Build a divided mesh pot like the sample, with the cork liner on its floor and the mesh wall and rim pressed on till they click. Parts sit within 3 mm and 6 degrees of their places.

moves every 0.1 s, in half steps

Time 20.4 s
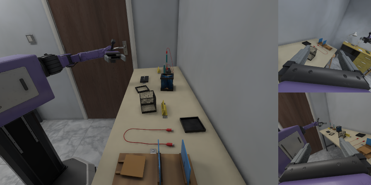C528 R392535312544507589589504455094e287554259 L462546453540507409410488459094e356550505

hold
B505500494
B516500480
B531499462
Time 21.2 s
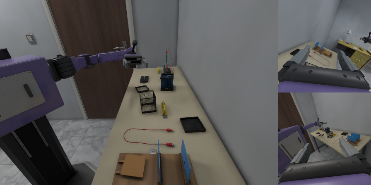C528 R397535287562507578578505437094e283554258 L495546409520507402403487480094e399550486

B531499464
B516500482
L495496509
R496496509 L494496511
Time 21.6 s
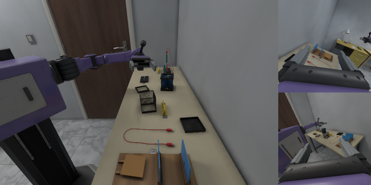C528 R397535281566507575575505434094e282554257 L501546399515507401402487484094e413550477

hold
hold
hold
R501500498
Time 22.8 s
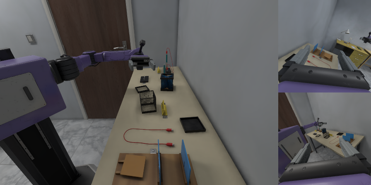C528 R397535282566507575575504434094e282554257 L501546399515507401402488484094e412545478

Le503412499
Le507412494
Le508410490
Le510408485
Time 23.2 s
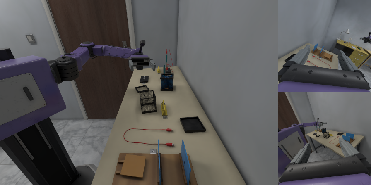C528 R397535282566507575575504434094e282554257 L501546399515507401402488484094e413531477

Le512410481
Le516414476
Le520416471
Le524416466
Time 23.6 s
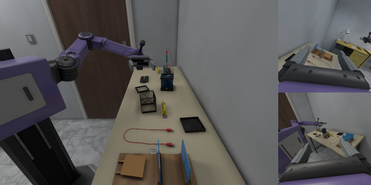C528 R397535282566507575575505434094e282554257 L501546399515507401402487484094e415517474

L501502496500498500490e522422465
L501506487503496503500e515440472
L502514471507490505500e509458478
L509524448513484511500
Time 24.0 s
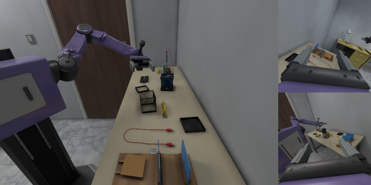C528 R397535282566507575575504434094e282554257 L501547397518509402403486481084e418507469

L516536425520476516500
L523544406524470520500
L526548397528466521500
L528550393530464522500
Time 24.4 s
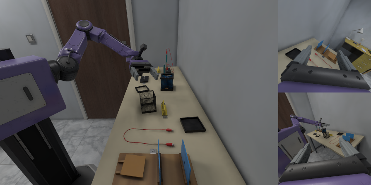C528 R397535282566507575575504434094e282554257 L505554382531524408409480464084e420502466

L526552392530464522500e551472468
L523552393529464524500e565478465
L521550401529464524500
L512542417524470520500
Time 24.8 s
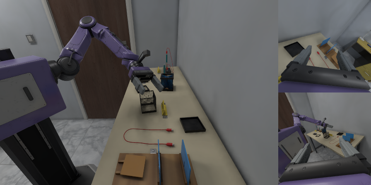C528 R397535282566507575575505434094e282554257 L509562366543542420420476445084e429498461

L507532436518476513500
L504524450514482509500
L507518458511482506500e546528496
L504522455512482509500e561580521
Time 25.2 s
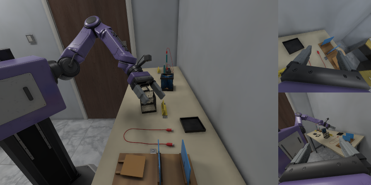C528 R397535282566507575575504434094e282554257 L510566358549551429428477434084e438499457

L498532444517480513500e587654535
L488542429521478519500e614716520
L477550419526474523500e632746473
L468554411528470523500e634740418
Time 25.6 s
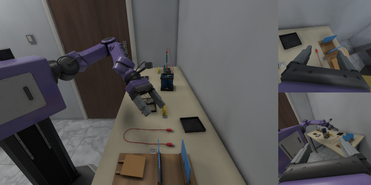C528 R397535282566507575575504434094e282554257 L509572347552562441439479424084e453526461

L456556408529466524500e622704371
L443554408529464524500e607644348
L428554413529462524500e591584338
L420554423530462522500
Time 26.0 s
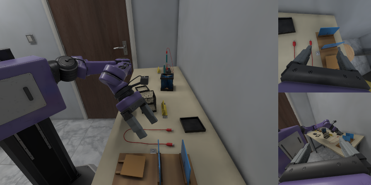C528 R397535282566507575575505434094e282554257 L500581334552577462457485411084e471553440

L412554434530464522500
L408552444531464520500
L413550454527468519500
L420546463523472517500
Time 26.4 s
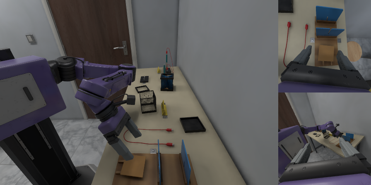C528 R397535282566507575575505434094e282554257 L487589325548586484476496403084e479556416

L437538474517480513500
L455530483
L474520490
hold
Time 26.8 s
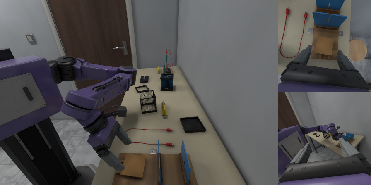C528 R397535282566507575575504434094e282554257 L480594322545589492482500402084e479557406

hold
hold
hold
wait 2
L504514501
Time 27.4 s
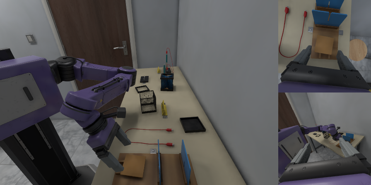C528 R397535282566507575575504434094e282554257 L479594322545589492482500402084e479557405

L506530500500502500500
L510548502
L511558500500502500497
L509552499
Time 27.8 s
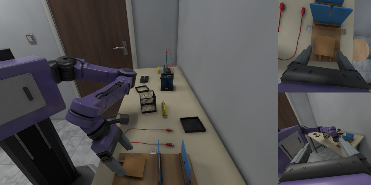C528 R397535282566507575575504434094e282554257 L481602322544589492482500402081e479560407

L507540498498500499497e491528507
L504524500
L502512501500500500497
hold
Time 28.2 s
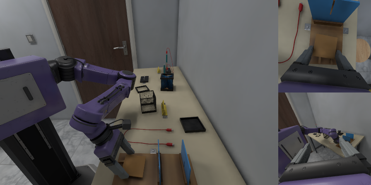C528 R397535282566507575575504434094e282554257 L481606322545589492482500402075e477563407

L500500500500500500497
hold
L500500500500500500497
hold
L500500500500500500497
L500500500500500500497
L500500500500500500497
L500500500500500500497
L500500500500500500497
L500500500500500500497
L500500500500500500497
L500498500500500500497
L500488500500500500497
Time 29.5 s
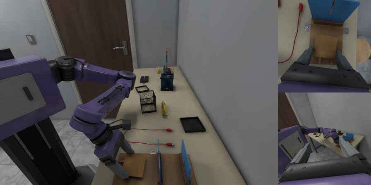C528 R397535282566507575575504434094e282554257 L481606322545589492482500402073e477563407

L500476504500500500497
L505468526499498502497
L512466554500496506497
L523470586501494509497
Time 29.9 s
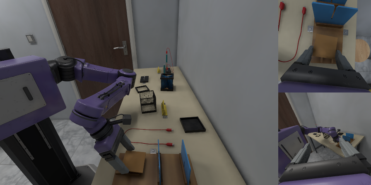C528 R397535282566507575575505434094e282554257 L482602325544590492482500402073e478561410

L535474612500492511497
L546478627502492511497
L555480630502490511497
L568484626502490511497e459460626
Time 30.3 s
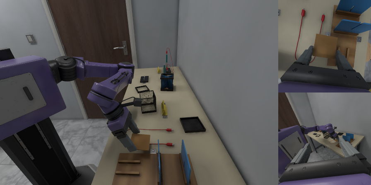C528 R397535282566507575575504434094e282554257 L489598343539592494487499401073e475556429

L581486619501490513497e456458610
L600490604501490513497e462462582
L612492589502490511497e472466556
L625494571502490511497e488474525
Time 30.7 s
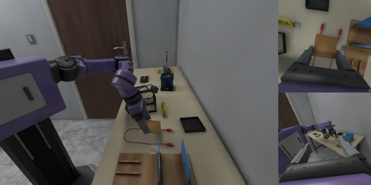C528 R397535282566507575575504434094e282554257 L503596360532595497492499400073e469550444

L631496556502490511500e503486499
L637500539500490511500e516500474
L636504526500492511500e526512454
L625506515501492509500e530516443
